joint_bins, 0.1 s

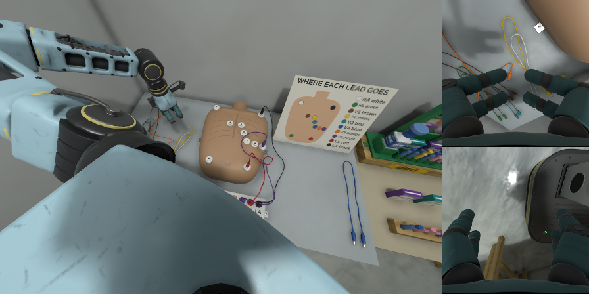R joints -43 7 0 59 -164 19 76, -52 -290 510, -5 0 -100, -5 100 0, 112, tips 19 -66 131, 19 66 131, -19 66 131, -19 -66 131. L joints 43 116 -70 128 91 -59 95, 277 449 952, 2 -1 -100, -20 -98 0, 20, tips 19 18 109, 19 -18 109, -19 -18 109, -19 18 109. Torso joints 759. Base. Head 40 62. Camera 99 43 1440, 36 30 -88, 64 -77 0

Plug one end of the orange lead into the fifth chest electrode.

128 128 128 128 128 128 128 255 128 128 128 128 128 128 128 128 128 128 128 128 128 127 129 128 126 127 136 44 128 128 128 128 128 128 128 128 128 128 128 128 128 128 128 128 128 128
